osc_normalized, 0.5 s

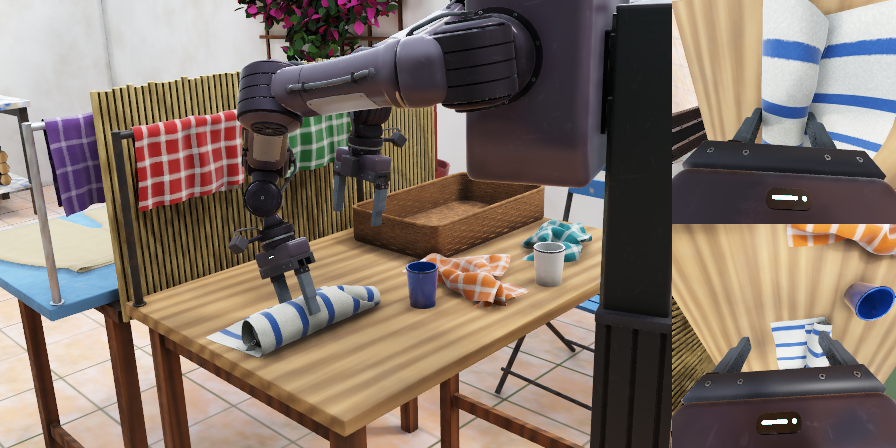R 448 -144 158, 12 10 -99, -95 31 -9, 98. L 443 85 41, -39 13 -91, 87 -29 -41, 61. Camera -248 1131 583, 48 -83 -29, -87 -49 -5

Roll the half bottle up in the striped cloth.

[-0.001, -0.005, 0.000, 0.000, 0.000, 0.000, -0.79, 0.033, -0.016, -0.001, 0.043, 0.137, 0.003, 0.07]
